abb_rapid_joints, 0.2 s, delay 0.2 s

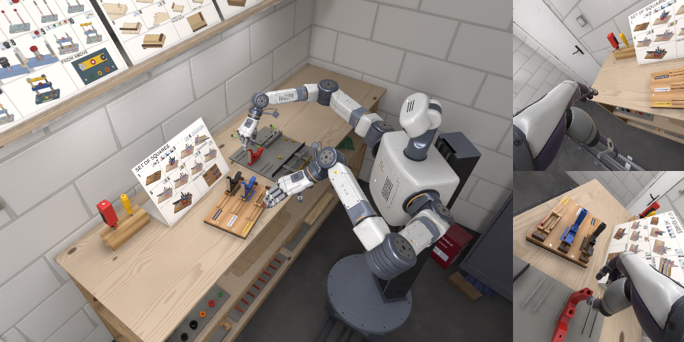R joints 102 70 -103 76 120 -62 -46, 588 -439 138, 0 0 -100, 70 71 0, 21, tips 15 22 124, 15 73 126, 6 43 74, -10 40 66, -22 39 60. L joints 116 36 -84 111 72 -90 74, 539 89 338, 17 0 -99, -99 0 -17, 96, tips 15 12 123, 21 -106 124, 4 -106 125, -13 -107 122, -28 -104 102. Torso joints 668. Base. Camera 743 868 1253, -10 -71 -70, -99 15 -1
T_ROB_R: MoveAbsJ [102.3,69.5,-102.9,76.1,120.0,-61.9,-46.1], vmax, fine, tool0;
T_ROB_R: g_MoveTo 21.4;
T_ROB_R: Set_thumb [15.2,21.7,124.5];
T_ROB_R: Set_index [15.3,72.9,125.9];
T_ROB_R: Set_middle [6.3,43.2,74.2];
T_ROB_R: Set_ring [-9.7,40.1,65.8];
T_ROB_R: Set_little [-21.7,38.6,59.7];
T_ROB_L: MoveAbsJ [116.2,35.6,-83.6,110.6,72.3,-90.3,73.9], vmax, fine, tool0;
T_ROB_L: g_MoveTo 96.0;
T_ROB_L: Set_thumb [15.1,12.0,123.1];
T_ROB_L: Set_index [21.1,-105.7,124.2];
T_ROB_L: Set_middle [4.0,-106.3,125.3];
T_ROB_L: Set_ring [-12.5,-106.9,121.6];
T_ROB_L: Set_little [-28.2,-104.4,102.2];
Set_torso [667.8];
Set_base [0.0,0.0,0.0];

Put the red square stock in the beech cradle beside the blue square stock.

T_ROB_R: MoveAbsJ [101.6,69.9,-102.9,75.6,120.0,-61.6,-46.5], vmax, fine, tool0;
T_ROB_R: g_MoveTo 21.3;
T_ROB_R: Set_thumb [15.3,21.5,124.5];
T_ROB_R: Set_index [15.2,72.0,125.4];
T_ROB_R: Set_middle [6.2,43.5,73.9];
T_ROB_R: Set_ring [-9.8,40.0,65.6];
T_ROB_R: Set_little [-21.0,38.4,59.1];
T_ROB_L: Set_thumb [15.0,12.0,123.1];
T_ROB_L: Set_middle [3.9,-106.2,125.3];
